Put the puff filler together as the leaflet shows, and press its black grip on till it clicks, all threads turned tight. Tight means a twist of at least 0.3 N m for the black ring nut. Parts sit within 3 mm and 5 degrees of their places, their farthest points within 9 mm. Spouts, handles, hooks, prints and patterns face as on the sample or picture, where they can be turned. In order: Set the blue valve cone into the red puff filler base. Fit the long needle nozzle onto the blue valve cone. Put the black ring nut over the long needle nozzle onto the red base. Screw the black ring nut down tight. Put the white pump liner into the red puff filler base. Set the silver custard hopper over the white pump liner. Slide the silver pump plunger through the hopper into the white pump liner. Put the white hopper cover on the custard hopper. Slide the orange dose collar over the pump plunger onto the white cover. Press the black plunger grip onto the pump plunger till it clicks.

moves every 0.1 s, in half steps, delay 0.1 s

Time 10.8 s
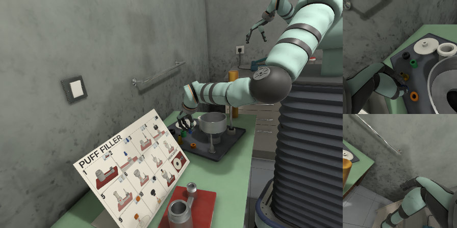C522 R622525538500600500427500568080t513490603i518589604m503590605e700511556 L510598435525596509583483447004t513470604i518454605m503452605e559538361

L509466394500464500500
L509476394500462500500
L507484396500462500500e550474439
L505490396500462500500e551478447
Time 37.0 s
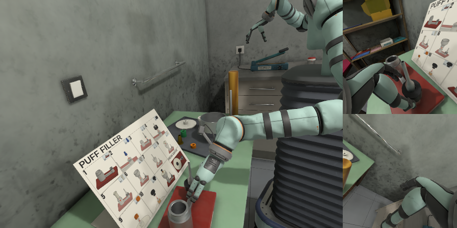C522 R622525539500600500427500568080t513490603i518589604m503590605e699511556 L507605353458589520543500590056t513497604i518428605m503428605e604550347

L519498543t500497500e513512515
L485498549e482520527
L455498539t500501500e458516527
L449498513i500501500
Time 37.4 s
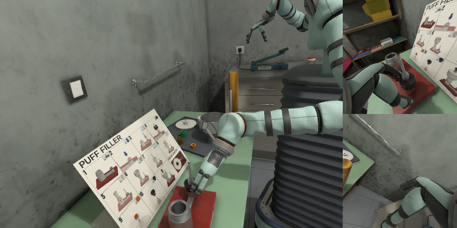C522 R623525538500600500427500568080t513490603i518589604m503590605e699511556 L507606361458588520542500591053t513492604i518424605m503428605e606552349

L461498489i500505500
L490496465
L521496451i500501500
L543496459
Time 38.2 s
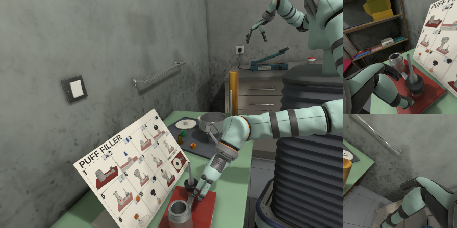C522 R623525538500600500427500568080t513490603i518589604m503590605e699511556 L510606356457588520543500590052t513493604i518429605m503428605e608550346

L456498537
L451498513
L463496490
L490496465m501502500e489482477
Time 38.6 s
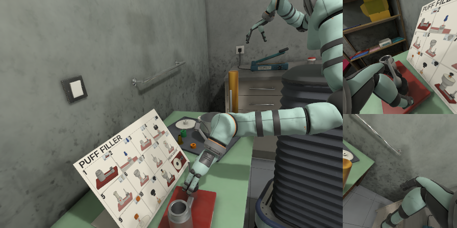C522 R622525538500600500427500568080t513490603i518589604m503590605e699511556 L502606361457588520543500590053t513493604i518428605m503427605e602553352

L519496451
L541496458
L550496475
L539498513t498493500
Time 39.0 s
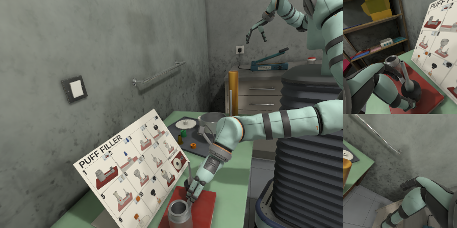C522 R622525539500600500427500568080t513490603i518589604m503590605e700511556 L506606353457588520543500590056t513497604i518428605m504428605e604550347

L519498543t499497500
L483498549t500499500e480518525
L456498537e453512521
L451498513
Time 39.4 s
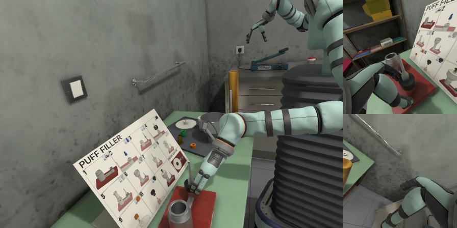C522 R623525538500600500427500568080t513490603i518589604m503590605e699511556 L507606361457588520542500591054t512493604i517425605m504428605e607552350

L461498489m500502500
L490496465
L521496451
L541496458
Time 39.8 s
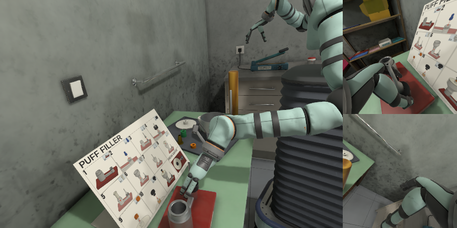C522 R622525539500600500427501568080t513490603i518589604m503590605e699511556 L502606357457588520543500590054t514495604i518428605m504428605e600552350

L550496475
L539498513t499493501e532500498
L517498543t499497500
L483498549t500499500
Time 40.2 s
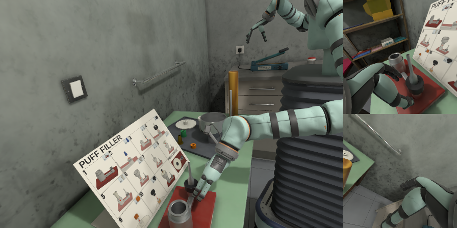C522 R623525538500600500427500568080t513490603i518589604m503590605e699511556 L510606356457588520543500590052t513493605i518428605m504428605e608550347

L456498537
L451498513t500501500
L463496490
L490496465e489484477
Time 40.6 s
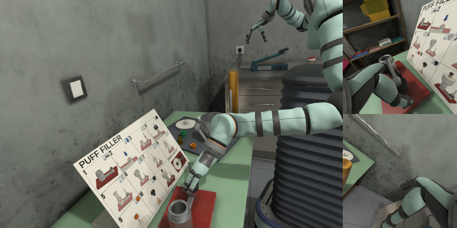C522 R622525538500600500427500568080t513490603i518589604m503590605e699511556 L502606361457588520543500590052t513493604i518428605m504427605e602553352

L519496451
L541496458
L550496475
L539498513t499492500
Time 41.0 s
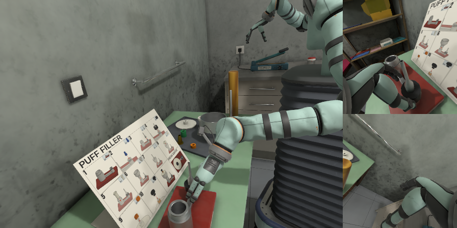C522 R622525539500600500427500568080t513490603i518589604m503590605e700511556 L506606353457588520543500590056t513497604i518428605m504428605e604550347

L519498543t500497500
L485498549e480516525
L456498537e453512521
L449496513
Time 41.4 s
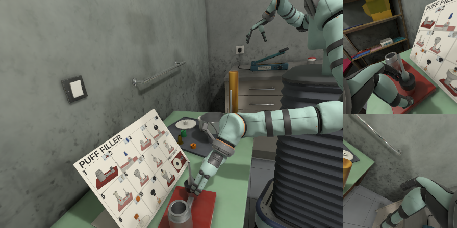C522 R623525538500600500427500568080t513490603i518589604m503590605e699511556 L507606361457588520542500591054t513493604i517424605m504428605e607552350

L461496489
L490498465
L521496451
L543496459
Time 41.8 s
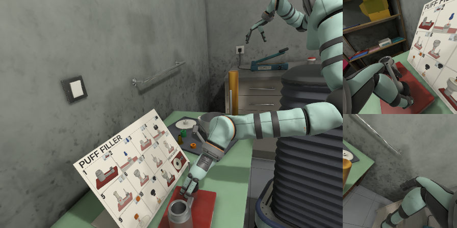C522 R622525539500600500427500568080t513490603i518589604m503590605e699511556 L502606357458588520543500590054t514495604i518428605m504428605e600552350

L550496475
L537496512t499493500e530500498
L517498543t499497500e511512517
L485500549t500499500e480518527
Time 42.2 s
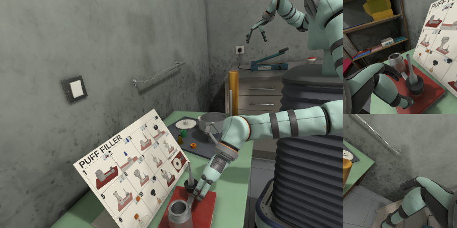C522 R623525538500600500427500568080t513490603i518589604m503590605e699511556 L510606356457588520543500590052t513493604i518428605m504428605e608550347

L456498537t500501500
L451496513t500501500i500501500
L461496489i500505500
L490498465i500502500
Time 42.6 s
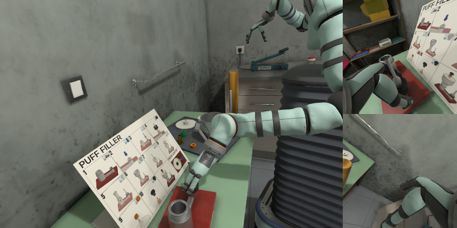C522 R622525538500600500427500568080t513490603i518589604m503590605e699511556 L502606361457588520543500590053t513493604i518427605m504427605e602553352

L521498451
L541496458e536482468
L550496475t498494500i500499500
L539496513t499493500
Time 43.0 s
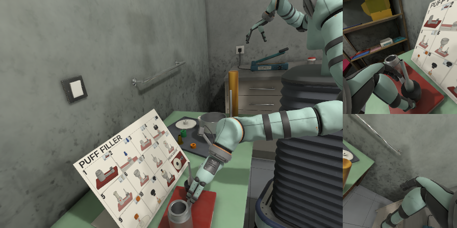C522 R622525539500600500427500568080t513490603i518589604m503590605e699511556 L506606353457588520543500590056t513497604i518429605m504428605e604550347

L517498543
L483498549t500499500
L456498537e454512525
L451498513e451502511
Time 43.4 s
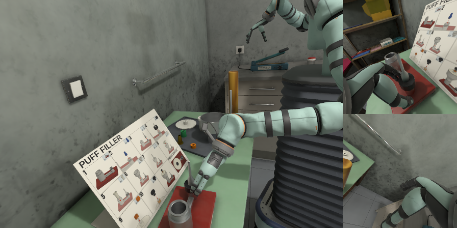C522 R623525538500600500427500568080t513490603i518589604m503590605e699511556 L507606361457588520543500590054t512493604i517424605m504428605e607553350

L460496493i501505501
L479496489t500501500
Li500501500
hold
